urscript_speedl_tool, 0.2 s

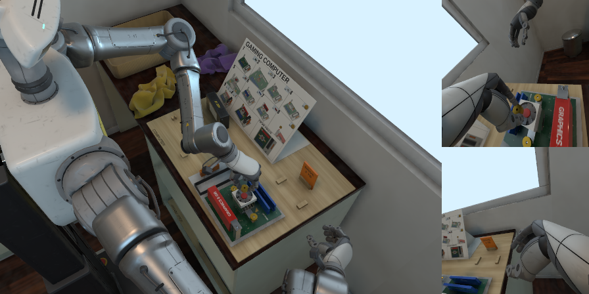R 281 949 413, -29 64 71, 92 0 38, 36, tips 14 24 134, 25 76 135, 6 77 135, -11 78 132. L 79 984 589, 0 100 0, -97 0 24, 9, tips 16 -33 134, 17 -67 135, 7 -48 68, -11 -47 60. Base. Camera 1133, 0 79 61, 100 0 0

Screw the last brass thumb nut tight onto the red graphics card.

speedl(in_tool([-0.001, 0.000, -0.001, 0.00, 0.00, 0.00]), a=5) # right
rq_move(166) # right
set_thumb([0.000, 0.000, 0.000]) # right
set_index([0.000, 0.000, 0.000]) # right
set_middle([0.000, 0.000, 0.000]) # right
set_ring([0.000, 0.000, 0.000]) # right
speedl(in_tool([0.260, -0.008, -0.002, 0.00, 0.00, 0.04]), a=5) # left
rq_move(255) # left
set_thumb([0.000, 0.000, 0.000]) # left
set_index([0.000, 0.000, 0.000]) # left
set_middle([0.000, 0.000, 0.000]) # left
set_ring([0.000, 0.000, 0.000]) # left
set_base([0.000, 0.000, 0.00])
